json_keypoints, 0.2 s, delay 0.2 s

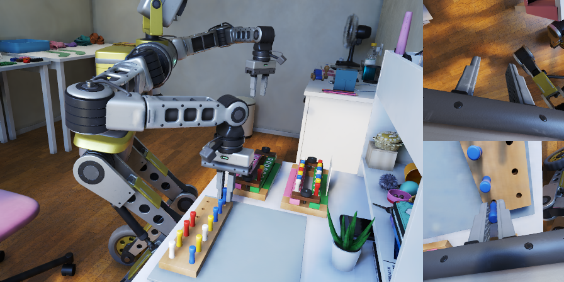R 270 -418 47, 0 0 -100, -93 38 0, 11. L 418 127 182, 0 0 -100, -83 -56 0, 39. Base. Camera 199 -1128 448, 4 94 -35, 100 -2 5
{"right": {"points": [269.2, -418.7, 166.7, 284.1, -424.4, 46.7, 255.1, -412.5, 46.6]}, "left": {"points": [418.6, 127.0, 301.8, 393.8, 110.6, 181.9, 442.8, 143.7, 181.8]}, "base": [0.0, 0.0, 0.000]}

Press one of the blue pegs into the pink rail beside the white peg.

{"right": {"points": [289.0, -370.2, 210.6, 298.7, -373.9, 90.6, 279.8, -366.1, 90.6]}, "left": {"points": [418.5, 127.1, 301.8, 393.8, 110.7, 181.9, 442.7, 143.8, 181.8]}}
